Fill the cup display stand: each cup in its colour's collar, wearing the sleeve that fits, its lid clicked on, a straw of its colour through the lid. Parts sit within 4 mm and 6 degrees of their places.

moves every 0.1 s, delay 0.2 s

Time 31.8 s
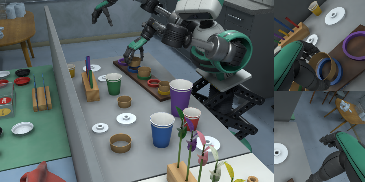C528 R456612664500600500411500545096t515488623i521606624m504606625r487607622l472604602e525598716 L501657635500600500595500532071t515493624i521406626m504410626r488413621l473413610e544597560

L501505499e498507498
L502509499e497511496
L502511500501500501500e496514498
L501510500e497511498
L500506500e498508499
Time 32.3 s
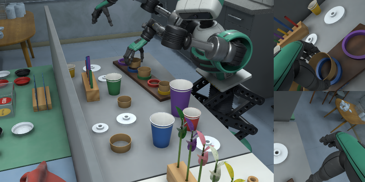C528 R456612664500600500411500545096t515488623i521606624m504606625r487607622l472604602e525597717 L501659635500600500595500532071t515493624i521406626m504410626r488413621l473413610e544600560

hold
hold
hold
L501501500t500498500l499498499
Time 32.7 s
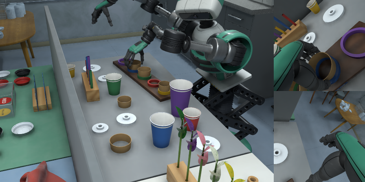C528 R456612664500600500411500545096t515488623i521606624m504606625r487607622l472604602e525597717 L501662635499600501595500532070t515493624i521406626m504410626r488413621l473413610e543603559

Lt500499500m500501500l500499500e498507500
L501501501t500501500m500499500r500499500
Lt500502500i500498500m500498500r500498500l500498499
L500499500t500503500i500497500m500498500r500497500l500497499
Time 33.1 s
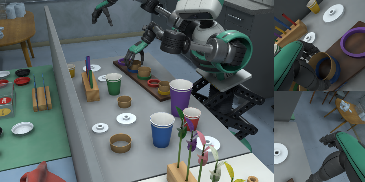C528 R456612664500600500411500545096t515488623i521606624m504606625r487607622l472604602e525598717 L501662635499600501595500532071t515493624i521406626m504409626r488413621l473414610e543604559

L501496499t500503500i500497500m500497500r500497500l500497499
L501488497t500509500i500494500m500494500r500492500l499492497
L500478493t500513500i500489497m500489500r500487500l500491496
L499472481500498500500t500513499m500490500l499487494
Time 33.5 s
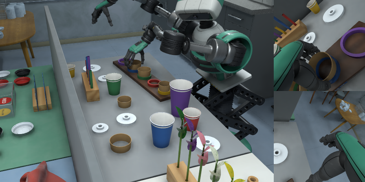C528 R456612664500600500411500545096t515488623i521606624m504606625r487607622l472604602e525598716 L502661635499600501595500532077t515496624i521402626m504407626r488409621l474412610e542605559

L498471468500497500500i500495499r500493500
L497475456499496499500i500500501r500496500
L496480448499495499500i500503502l499494497e515492460
L496486444500495500500l499494497e519494456
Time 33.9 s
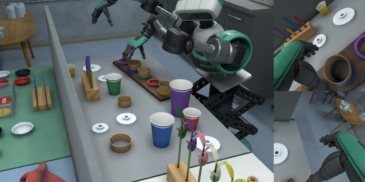C528 R456612664500600500411500545096t515488623i521606624m504606625r487607622l472604602e525598716 L501650625499600501594500534096t515510624i521392623m504396626r488397622l473403606e544601552

L496489443500495500500e521498456
L496494442500495500500e522502459
L495495442499494500500e524503461
L496496442499494499500e526504463
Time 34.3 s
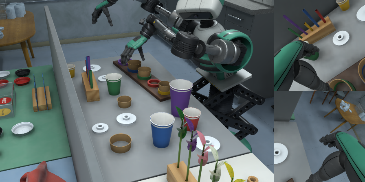C528 R456612664500600500411500545096t515488623i521606624m504606625r487607622l472604602e525597717 L499645602499600501591500541096t515511623i521396625m504396626r487395622l472397603e552599535

L496496443500495499500e527506466
L496498443500495500500e528508468
L496499442499495500500e530507470
L496501442499495500500e529506475
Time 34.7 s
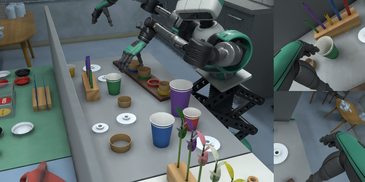C528 R456612664500600500411500545096t515488623i521606624m504606625r487607622l472604602e525598717 L497644579500600501588500548096t515511623i521397625m504396626r487395622l472396603e562601519

L495500443500494500500e527512477
L496501443500494500500e526512480
L496502442500495500500
L495502442499495500500
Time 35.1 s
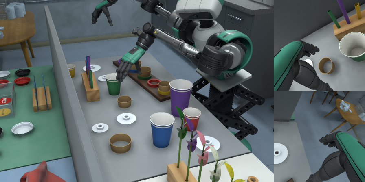C528 R456612664500600500411500545096t515488623i521606624m504606625r487607622l472604602e525597717 L495644555500600501584500555096t515511623i521397625m504396626r487395622l472396603e574604508

L496502443499494500500
L496502443500494500500
L496503442500495500500
L496505442500495500500e515503494
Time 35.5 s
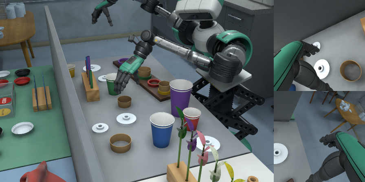C528 R456612664500600500411500545096t515488623i521606624m504606625r487607622l472604602e525598716 L493645531500600500579500561096t515511623i521397625m504396626r487395622l472396603e584609501

L496505443499495500500
L496505443499494501500
L496507443500494500500
L495509443500495500500
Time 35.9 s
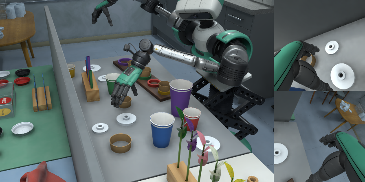C528 R456612664500600500411500545096t515488623i521606624m504606625r487607622l472604602e525597717 L491647507501600500575500566096t515511623i521397625m504396626r488395622l472396603e590611499

L495511445500495500500
L496514447499495501500e498504500
L496517452499496501500e496503501
L497519465499497501500
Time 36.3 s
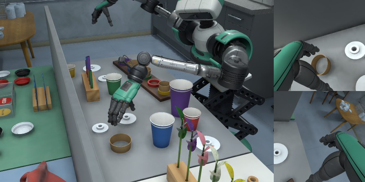C528 R456612664500600500411500545096t515488623i521606624m504606625r487607622l472604602e525598717 L489651483501600501569499572096t515511623i521397625m504396626r488395622l472396603e591614498

L498519480500498500500
L499513492
hold
hold
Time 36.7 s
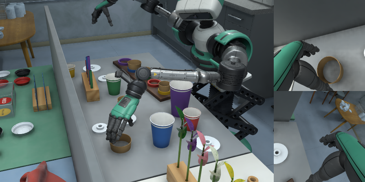C528 R456612664500600500411500545096t515488623i521606624m504606625r487607622l472604602e525598717 L488659470501600500567499575096t515511623i521397625m504396626r488395622l472396603e590616498

hold
hold
hold
L500508501t500497501i500505501m500505500r500506500l500504502
L500517501t500491501i500510501m500510500r500511500l500508504
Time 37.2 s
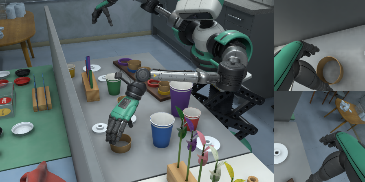C528 R456612664500600500411500545096t515488623i521606624m504606625r487607622l472604602e525598717 L488660470501600500567500575096t515511623i521397625m504396626r488395622l472396603e589616498

L500523500t500490501i500510500m500511500r500512500l500508504
L500521500t500489500m500509500r500505500l500503502
L500516500t500497500i500499499r500505500l500501501
L500510500t501500500m500499500r500504500l500505502
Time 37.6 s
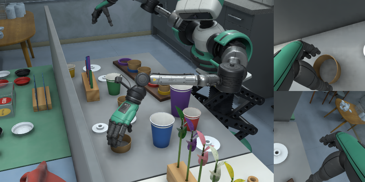C528 R456612664500600500411500545096t515488623i521606624m504606625r487607622l472604602e525598717 L488665470501600500567499575082t515503625i521407627m504404626r488405622l472403606e589618498

L501505500t500500501i500501501m500499500
Lt500497500i500503500m500501499r500501500l500502501
L500499500m500502500
Lr500503500l500502501
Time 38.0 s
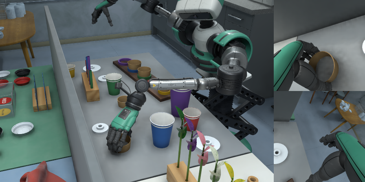C528 R456612664500600500411500545096t515488623i521606624m504606625r487607622l472604602e525598717 L488670470501600500567499575079t515501625i521406626m504407626r488410622l472408608e590620498

L500498500
L500489501499500501500t500497500i500502500m500501500r500503500l500504501
L500478504r500502500
L500469512500502500500i500503500e502488500
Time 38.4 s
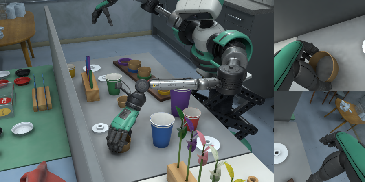C528 R456612664500600500411500545096t515488623i521606624m504606625r487607622l472604602e525598717 L488670470501600500567499575076t515499624i521408625m504409626r488412622l472409609e590620498

L501466523500505500500t500497500m500502499r500502500l500501500
L500466536500507500500
L500470545500509500500t500496500i500503500m500502500
L500476551500510499500
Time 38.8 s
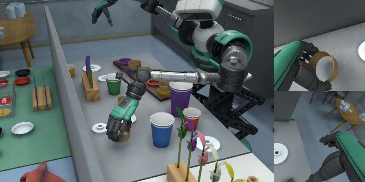C528 R456612664500600500411500545096t515488623i521606624m504606625r487607622l472604602e525598716 L488659475500600499569501572074t515498624i521409625m504409625r488414622l472412609e591616498

L500481553500511499500e500493501
L500485555500511500500t500498500i500502500e497492502
L500487556501511500500i500501500e494492503
L500489556501511500500
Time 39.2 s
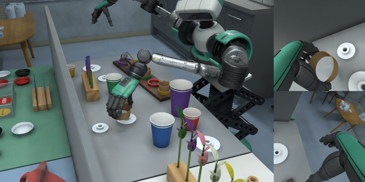C528 R456612664500600500411500545096t515488623i521606624m504606625r487607622l472604602e525598716 L488649495500600499578501562073t515498624i521409625m504410625r488415622l473413609e591613498

L500491556500511499500t500499500
L499492556500511499500
L499493556500511500500e485494507
L500495556501512500500e483492509
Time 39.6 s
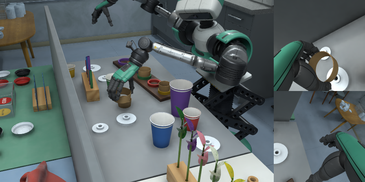C528 R456612664500600500411500545096t515488623i521606624m504606625r487607622l472604602e525598716 L488644518500600499587501549073t515498624i521409625m504410625r488415622l473413609e588611499

L500495557501512500500e482492510
L500496557500511500500
L500496557500511500500
L500497557500511500500
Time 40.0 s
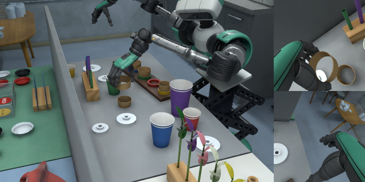C528 R456612664500600500411500545096t515488623i521606624m504606625r487607622l472604602e525597716 L488642541500600500594500534074t515499624i521409625m504410625r488415622l473413609e581608503

L500498556500511500500e476492518
L500498556500511500500
L499498556501512500500
L499499557501512500500
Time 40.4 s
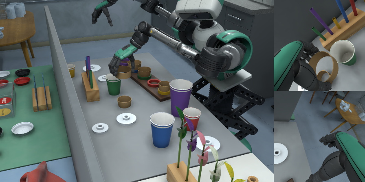C528 R456612664500600500411500545096t515488623i521606624m504606625r487607622l472604602e525598716 L488641565500600499598501520074t515499624i521409625m504410625r488415622l473413609e571605509

L500500557500511500500e475494527
L500500557500511500500e477493528
L500500557500511500500
L500502557501511500500m501500500
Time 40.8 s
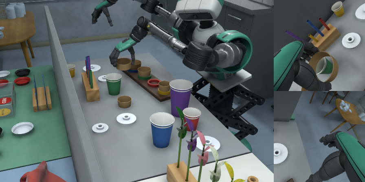C528 R456612664500600500411500545096t515488623i521606624m504606625r487607622l472604602e525598716 L487641588500600499600500503074t515499624i521409625m504410625r488415622l473413609e561603520

L500503556501511500500
L500503556500512500500e481499536
L500504556500512500500e483498538
L500506556500511501500e485501538
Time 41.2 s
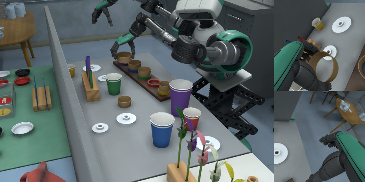C528 R456612664500600500411500545096t515488623i521606624m504606625r487607622l472604602e525598717 L487641612500600500599500487074t515499624i521409625m504410625r488415622l473413609e551603533

L500508556500511501500m499500500e486505540
L499511555501511500500e488506541
L499514554501511500500
L500520549501509500500
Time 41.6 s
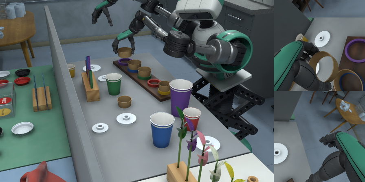C528 R456612664500600500411500545096t515488623i521606624m504606625r487607622l472604602e525598716 L487644635500600499596500471074t515499624i521409625m504410625r488415622l473413609e545603550

L500524541500508501500
L500526527500506501500
L500524514
L499514505
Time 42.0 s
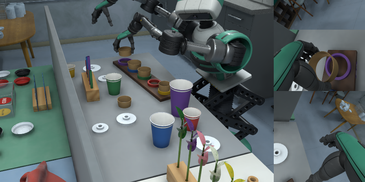C528 R456612664500600500411500545096t515488623i521606624m504606625r487607622l472604602e525598716 L487651656500600499591499458074t515499624i521409625m504410625r488415622l473413609e541607566

hold
L500500500
hold
hold
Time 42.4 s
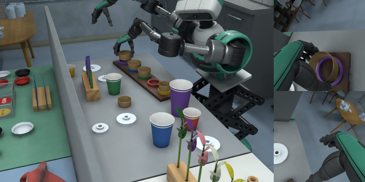C528 R456612664500600500411500545096t515488623i521606624m504606625r487607622l472604602e525598716 L487658659500600499590500456074t515499624i521409625m504410625r488415622l473413609e541611569

L500503499499500501500
L500506498498500502500
L500510499e501499499
L500511500
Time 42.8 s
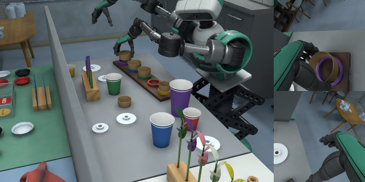C528 R456612664500600500411500545096t515488623i521606624m504606625r487607622l472604602e525598716 L487658659499600499590500456074t515499624i521409625m504410625r488415622l473413609e541611569

L501507500
L501503500
hold
hold
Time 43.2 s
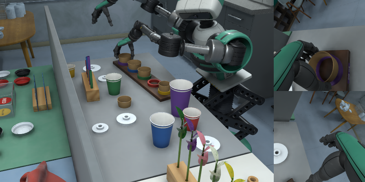C528 R456612664500600500411500545096t515488623i521606624m504606625r487607622l472604602e525597717 L487662659498600498590501456074t515499624i521409625m504410625r488415622l473413609e541611569

Rt500502501i500498501m500497500r500497500l500498501 L500501500t500499500
Rt500505501i500495501m500495500r500495500l500497502 Lt500499500i500501500
Rt500504501m500495500r500495500 L500501499t500501500i500499500m500499500r500499500
Rt500505501i500494500m500495500r500495500 Lt500502500i500498500m500498500r500498500l500498500
Rt500502500i500499500m500499500r500496500l500497502 Lt500503500i500497500m500497500r500497500l501500500
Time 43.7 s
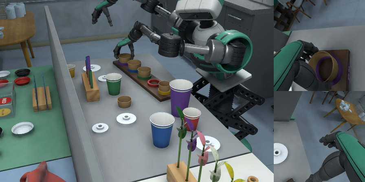C528 R456612664500600500411500545096t515490624i521603625m504604625r488604622l472603603e525597717 L487663659498600498590501456074t515499624i521409625m504410625r488415622l473413609e541611569

Rt500511502i500495501m500498500l500497502 L500497500t500503500i500497500m500497500r500496500l500497499
Rt500502500i500499500m500498500l500499501 L501487500t500507500i500493500m500492500r500488500l500489496
Rt500507501i500495501l500499501 L501476500t500507500i500493500m500491500r500488500l499487495
Rt500515501i500491501m500495500 L502470496500499500500i500496501r500490500l499490496
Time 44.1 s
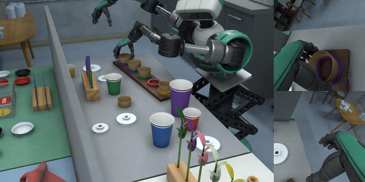C528 R456612664500600500411500545088t515496625i521599626m504600625r488598622l472599605e525597717 L487663659498600498590501456080t515501624i521406625m503407625r488412622l473412609e541611569

Rt500501500i500499500m500499500 L503469489500497500500i500497500r500494500
Rt500493499i500504499 L507467476500493500500e504481481
L510466464500489500500e509470471
Rt500494499 L513467456500486500500e513465467
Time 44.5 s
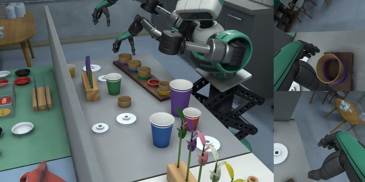C528 R456612664500600500411500545071t515508626i521591627m504596625r488598622l472597606e525597717 L487652657498600498590501457094t515508624i521399626m503399625r488399622l472399604e541607568

L514470452500485500500e514473465
L514472451500484499500e515481464
R501500498 L514474450500484499500e516483467
R503504488500496500500 L514476449500484499500e518485467
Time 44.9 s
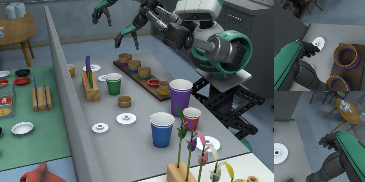C528 R456612664500600500411500545085t515497625i521597625m504597625r488598622l472597606e525598716 L492639640498600498597502474095t515509624i521398625m503399625r488397622l472399604e546596554

R507507475500492500500 L514477449500484499500
R511509462500488500500 L514475448500483500500
R514511454500486500500 L515476448500483500500
R515513451500484500500 L515477448500484499500e523491472
